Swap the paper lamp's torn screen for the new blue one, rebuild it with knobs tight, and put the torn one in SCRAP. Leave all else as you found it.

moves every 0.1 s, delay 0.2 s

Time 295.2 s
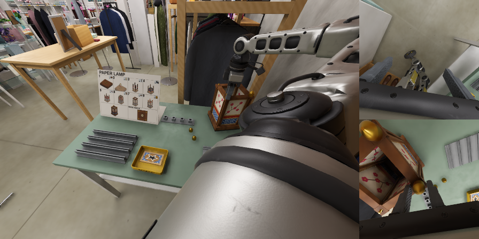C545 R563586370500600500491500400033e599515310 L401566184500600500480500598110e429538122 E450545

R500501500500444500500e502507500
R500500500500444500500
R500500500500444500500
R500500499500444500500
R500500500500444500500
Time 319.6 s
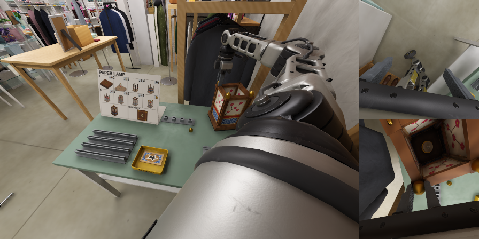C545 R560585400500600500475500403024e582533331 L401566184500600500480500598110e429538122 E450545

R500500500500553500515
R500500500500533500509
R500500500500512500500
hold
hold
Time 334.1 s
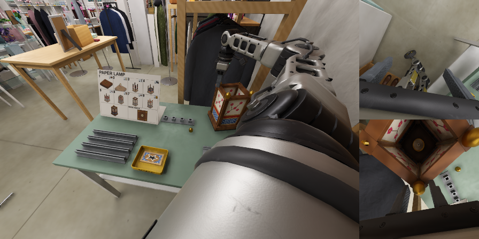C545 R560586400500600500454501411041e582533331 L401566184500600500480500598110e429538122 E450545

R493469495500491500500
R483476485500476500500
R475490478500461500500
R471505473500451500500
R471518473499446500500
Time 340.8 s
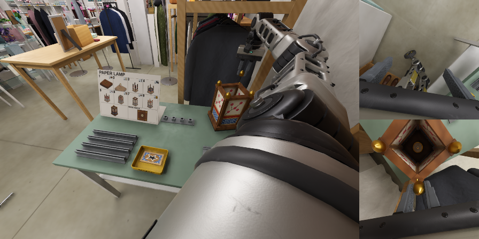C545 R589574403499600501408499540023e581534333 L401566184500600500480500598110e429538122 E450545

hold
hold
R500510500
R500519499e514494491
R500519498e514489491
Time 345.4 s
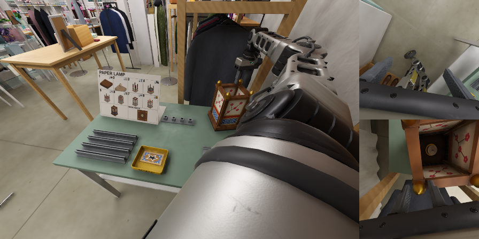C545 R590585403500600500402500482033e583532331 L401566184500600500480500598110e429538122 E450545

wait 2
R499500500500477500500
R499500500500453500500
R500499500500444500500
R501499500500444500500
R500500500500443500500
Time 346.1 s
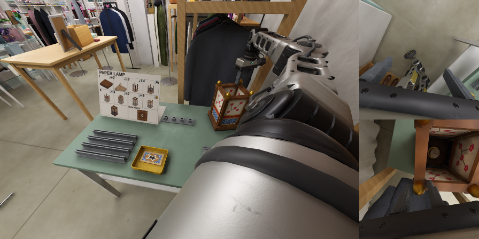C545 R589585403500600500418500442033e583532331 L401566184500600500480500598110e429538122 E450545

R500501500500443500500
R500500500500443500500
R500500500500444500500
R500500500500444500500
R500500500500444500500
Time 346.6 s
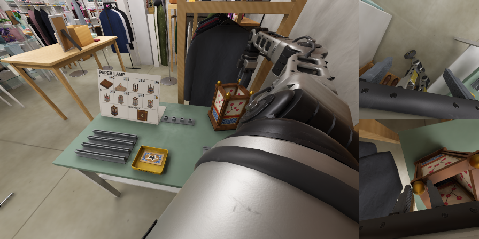C545 R589585403500600500509500400033e583532331 L401566184500600500480500598110e429538122 E450545

R500500500500443500500
R500500500500443500500
R500500500500443500500
R500500500500444500500
R500500499500444499500
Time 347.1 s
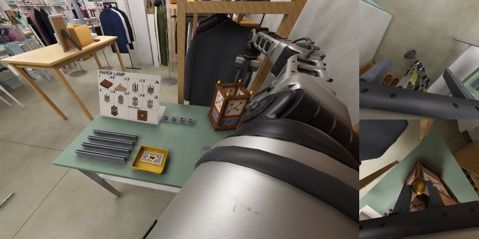C545 R590585403499600500591501458033e582533332 L401566184500600500480500598110e429538122 E450545

R500500499500443499500
R500500500500443500500
R500501501500444500500
R500501500500444500500
R500500499500443500500
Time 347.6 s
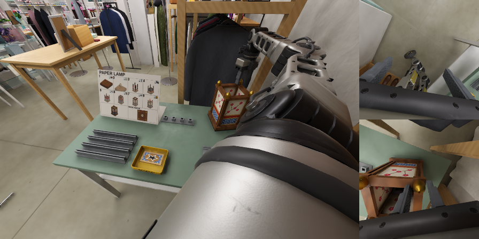C545 R590585403500600500582500558033e582533332 L401566184500600500480500598110e429538122 E450545

R500499500500443500500
R500500501500448500467
R500500500500467500500
R500500500
R500500500500498500500
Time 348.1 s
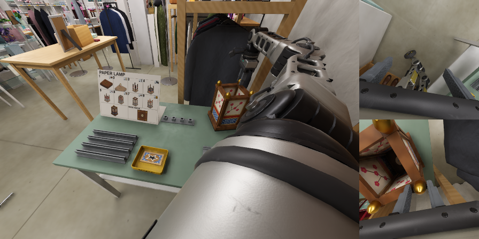C545 R590585403500600500497500600024e582533331 L401566184500600500480500598110e429538122 E450545

R500500500500504500500
R500500500500523500500
R500500500500544500500
R500500500500555500500
R500500500500557500500
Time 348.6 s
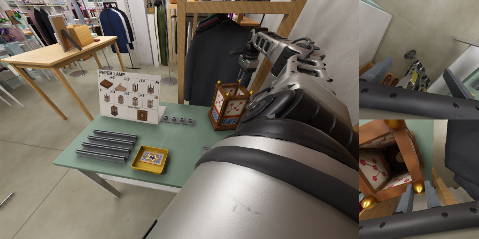C545 R590585403500600500515500599024e582533332 L401566184500600500480500598110e429538122 E450545

R500500500500556500500
R500500500500556500500
R500500500500557500500
R500500499500557500500
R500500499500556500500
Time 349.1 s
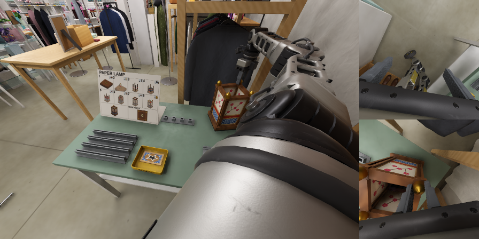C545 R589585403500600500593500536024e582533332 L401566184500600500480500598110e429538122 E450545

R500500500499556500500
R500500500499557500500
R500500500500557500500
R500500499500557500500
R500500500500557500500
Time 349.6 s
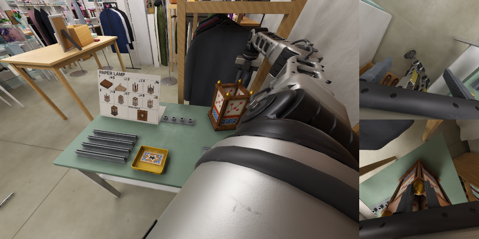C545 R589585403500600500578500437024e582533332 L401566184500600500480500598110e429538122 E450545

R500500500500556500500
R500500500500556500500
R500500500500557500500
R500500499500557500500
R501500499500557500500
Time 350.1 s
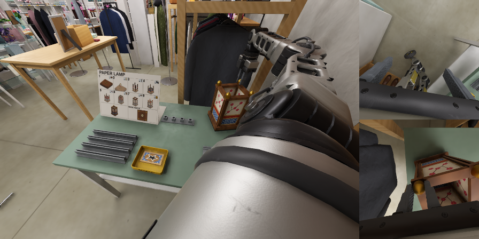C545 R589585403500600500485500401024e583532331 L401566184500600500480500598110e429538122 E450545

R500500500499556500500
R500500500499556500500
R500500500500553500515
R500500499500534500509
hold
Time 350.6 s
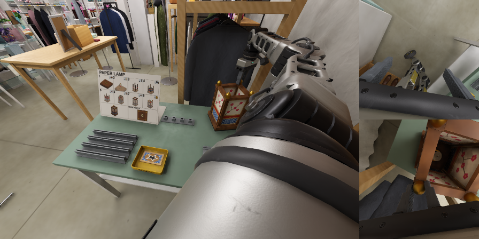C545 R590585403500600500404500471039e583532331 L401566184500600500480500598110e429538122 E450545

hold
R500500500500500500500
hold
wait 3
R500500500500477500500
R500500500500453500500
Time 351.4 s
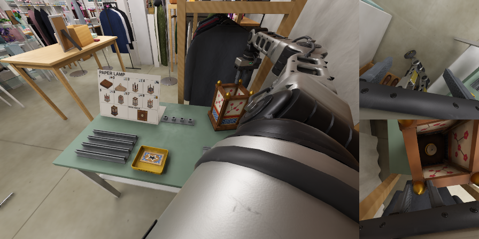C545 R589585403500600500402500482033e583532331 L401566184500600500480500598110e429538122 E450545

R500500500500444500500
R500500500500444500500
R500500500500444500500
R500500500500443500500
R500500500500443500500
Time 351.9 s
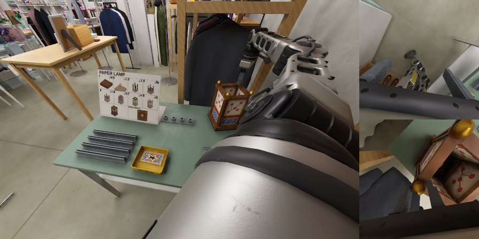C545 R589585403500600500458500409033e583532331 L401566184500600500480500598110e429538122 E450545

R500500500500444500500
R500500500500444500500
R500500500500443500500
R500500500500443500500
R500500500500444500500
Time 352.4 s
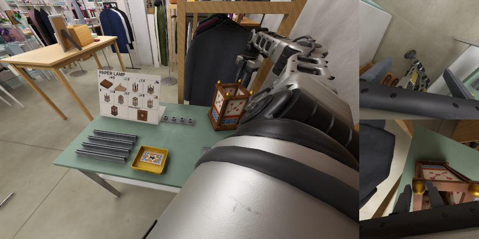C545 R590585403500600500558501418033e583532331 L401566184500600500480500598110e429538122 E450545

R500500500500444500500
R500500499500443500500
R500500499500443499500
R500500500500444499500
R500500500500444500500
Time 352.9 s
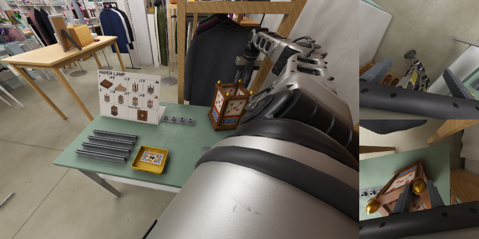C545 R589585403500600500600500509033e583532331 L401566184500600500480500598110e429538122 E450545

R500500500499443500500
R501500500500443500500
R500501500500444500500
R500500500500444499500
R500500500500447500500
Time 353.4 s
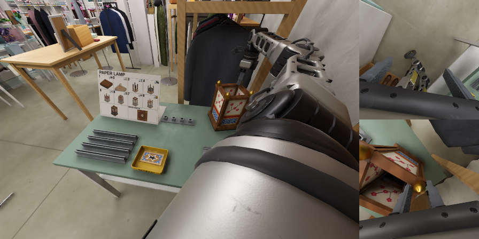C545 R590585403500600500542500591033e582533331 L401566184500600500480500598110e429538122 E450545

R500500500500466500500
hold
hold
R500500501500500500467
hold
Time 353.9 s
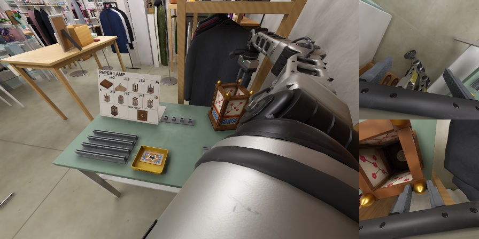C545 R590585403500600500493500600033e583533331 L401566184500600500480500598110e429538122 E450545

hold
hold
R500500500500504500500
R500500500500524500500
R500501500500544500500
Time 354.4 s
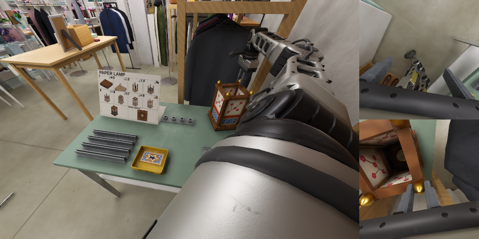C545 R590585403500600500494500600023e582534332 L401566184500600500480500598110e429538122 E450545

R500500500500554500500
R500500500500556500500
R500500500500557500500
R500500500500557500500
R500500500500557500500
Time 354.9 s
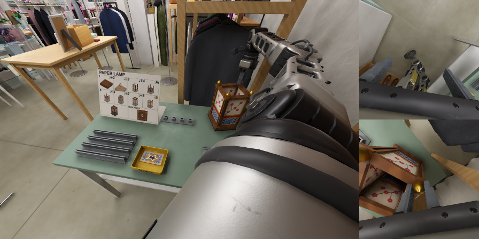C545 R590585403500600500577500563023e582534332 L401566184500600500480500598110e429538122 E450545

R500501500500556500500
R500500500500556500500
R500500500500557500500
R500500500500557500500
R500500500500557500500
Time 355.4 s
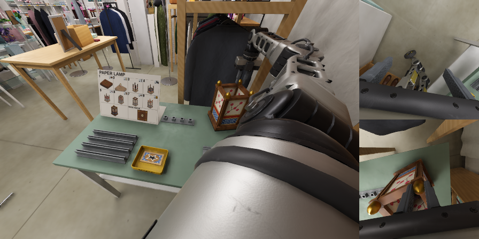C545 R589585403499600500594501465023e582533332 L401566184500600500480500598110e429538122 E450545

R500501500500557500500
R500501500500556500500
R501500500499556500500
R501500500499557500500
R501500500500557500500
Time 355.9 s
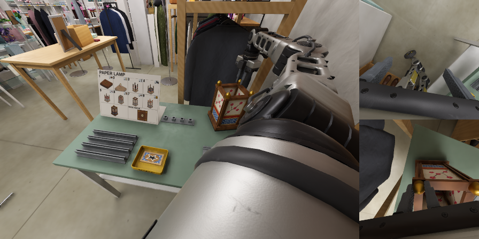C545 R589585403499600500517500401023e583533331 L401566184500600500480500598110e429538122 E450545

R500501499500556499500
R500501499500557500500
R500501500500557500500
R501501500499556500500
R500501500499553500514
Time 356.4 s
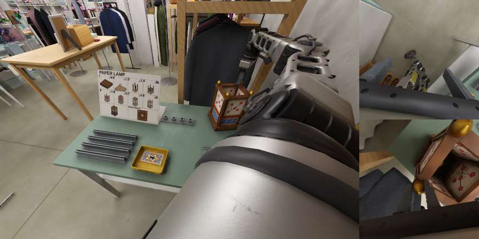C545 R589585403500600501423500437023e583531331 L401566184500600500480500598110e429538122 E450545

R500500499500534500510
hold
hold
R500501501500500500500
R500501501
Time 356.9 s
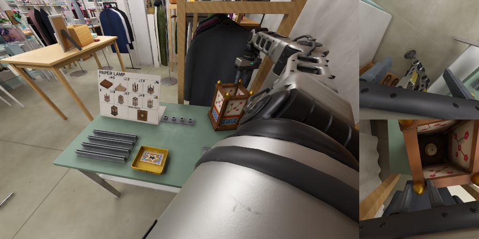C545 R590585403500600500402500482033e583531331 L401566184500600500480500598110e429538122 E450545

hold
hold
R500499500500477500500
R500500500500453500500
R500500500500444500500
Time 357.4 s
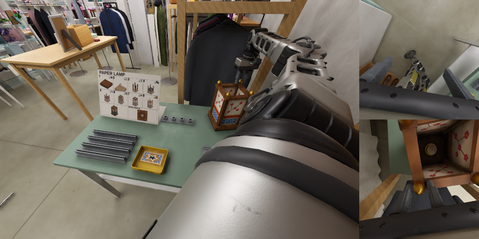C545 R590585403500600500405500470033e583532331 L401566184500600500480500598110e429538122 E450545

R500500500500444500500
R500500500500444500500
R500500500500443500500
R500500500500443500500
R500500499500444500500
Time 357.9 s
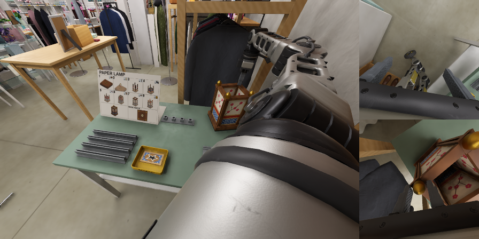C545 R590585403500600500478500403033e583532331 L401566184500600500480500598110e429538122 E450545

R500500499500444500500
R500500500500444500500
R499500500500443500500
R500500500500443500500
R501500500500444499500
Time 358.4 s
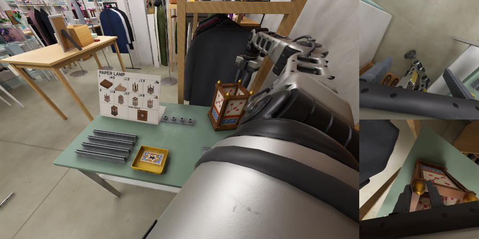C545 R589586403499600500573501432033e583532331 L401566184500600500480500598110e429538122 E450545

R500500500500444500500
R500500500499443500500
R500500500500443500500
R499501500500444500500
R501500499500444499500
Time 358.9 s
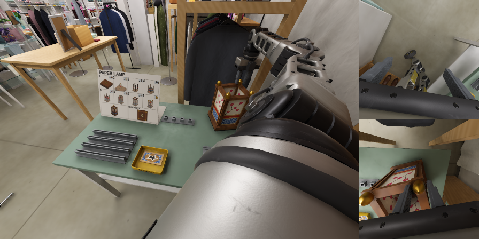C545 R589586403499600500596501529033e582533332 L401566184500600500480500598110e429538122 E450545

R500500500500444500500
R500500500500444500500
R499500500500443500500
R500500500500443500500
R500500500500444500500
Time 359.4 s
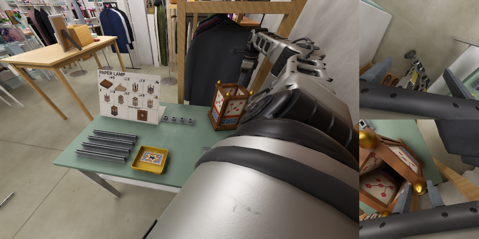C545 R589585403500600500523500597033e582533331 L401566184500600500480500598110e429538122 E450545

R500500501500444500500
R501500501500444500500
R500500500500443500500
R500500500500443500500
R500500500500448500500
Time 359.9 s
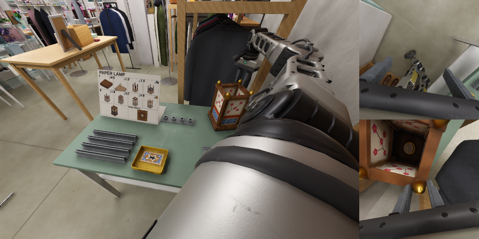C545 R590586403500600500427500569033e582533331 L401566184500600500480500598110e429538122 E450545

R500501500500467500500
R500500500
hold
R500500500500500500467
hold
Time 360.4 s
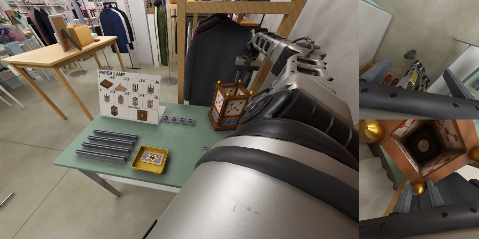C545 R590586403501600500403501525033e582533331 L401566184500600500480500598110e429538122 E450545

R500500500
hold
hold
hold
R500500500500523500500
R500500500500546500500
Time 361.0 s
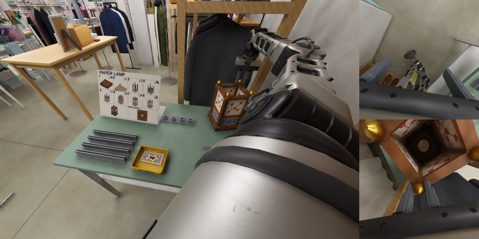C545 R590586403501600500403501525024e582533331 L401566184500600500480500598110e429538122 E450545

R500500500500555500500
R500500500500555500500
R500500500500555500500
R500500500500556500500
R500500500500556500500
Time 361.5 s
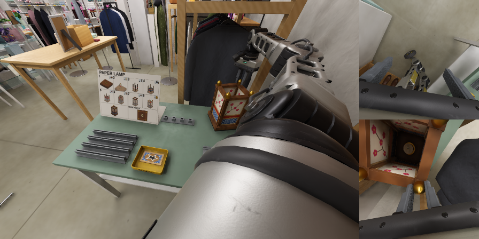C545 R589586403500600500463500593024e582534332 L401566184500600500480500598110e429538122 E450545

R500500500500556499500
R500500500500555499500
R500500499500555500500
R500500499500556500500
R500500500500556500500
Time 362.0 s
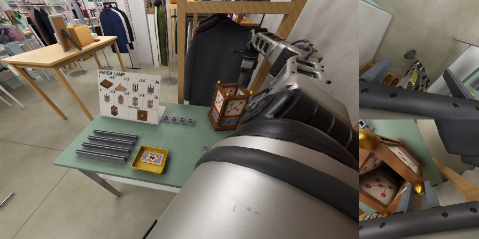C545 R589586403500600500560500580024e582533332 L401566184500600500480500598110e429538122 E450545

R500501500500556500500
R500501500500555500500
R500501499500555500500
R500501499500556500500
R500501500500556500500
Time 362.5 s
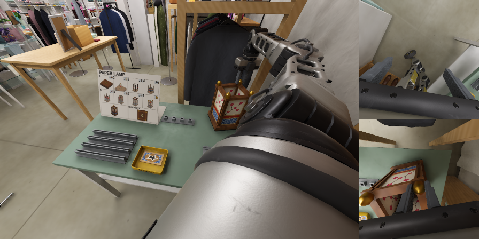C545 R589586403500600500598500479024e582533331 L401566184500600500480500598110e429538122 E450545

R500501500500555500500
R500501500500555500500
R500501500499556500500
R500501500499556500500
R500501500500556500500
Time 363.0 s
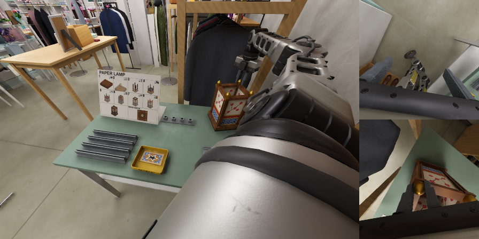C545 R589586403500600500542500409024e582533332 L401566184500600500480500598110e429538122 E450545

R500501500500556500500
R500501500500552500500
R500501500500533500500
R500501500500513500500
hold
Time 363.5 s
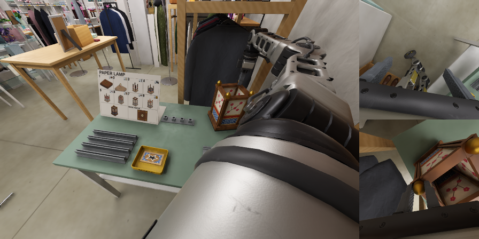C545 R589586403500600500457500410023e583532331 L401566184500600500480500598110e429538122 E450545

hold
R500501500500512500500
R500501500500521500500
R501501500500516500500
R500501500500507500500
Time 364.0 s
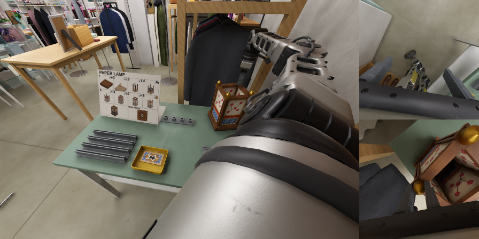C545 R589586403500600500443500418024e583532331 L401566184500600500480500598110e429538122 E450545

hold
hold
R500500500500501500518
hold
hold
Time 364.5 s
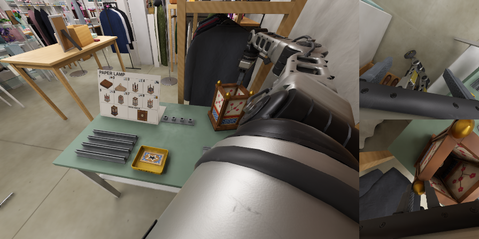C545 R589586403500600500438500421039e583532331 L401566184500600500480500598110e429538122 E450545

hold
R500498500
R500485500
R500472500500500500540e498505502
R496471496500499500540e504491497
R490478491500498500540
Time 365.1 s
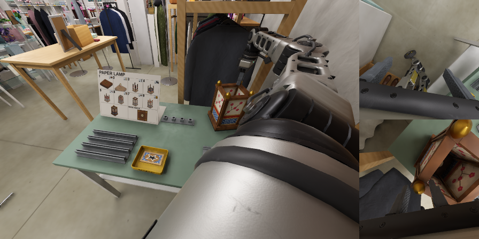C545 R589582403500600501438501422042e582532331 L401566184500600500480500598110e429537122 E450545

R488481487500498500530
R480487481500497500500
R472494474499495500500e515467477
R468498467499494501500e513467477
R463497462499494501500e511471476
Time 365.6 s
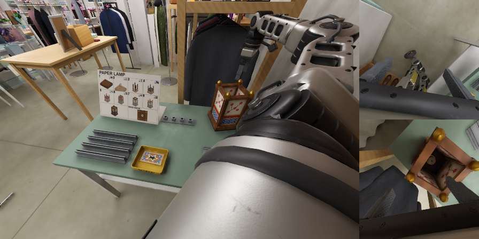C545 R582571397501600501442501419110e589516323 L401566184500600500480500598110e429537122 E450545

R459497459500493501500e510477477
R457497459500493501500e507481480
R457496459499493501500e505486484
R458496460499493500500
R461496463500493500500
